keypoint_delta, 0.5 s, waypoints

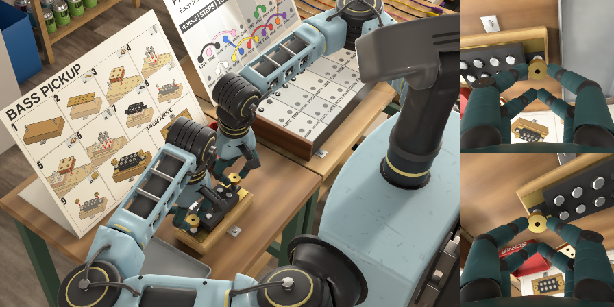R 13 939 825, -4 100 7, -87 0 -49, 19, tips 19 -17 131, 19 18 131, -19 6 127, -19 -6 127. L -72 940 712, -7 99 7, -69 0 -72, 19, tips 19 18 131, 19 -17 131, -19 -6 128, -19 6 127. Base. Camera 1016, 1 73 68, 100 -1 0

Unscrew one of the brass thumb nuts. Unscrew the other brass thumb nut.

R509500503524501453506501536t500495500i500505500m500505500r500495500 L505499498496499552547500477t500507500i500493500m500486503r500514503 B500500500
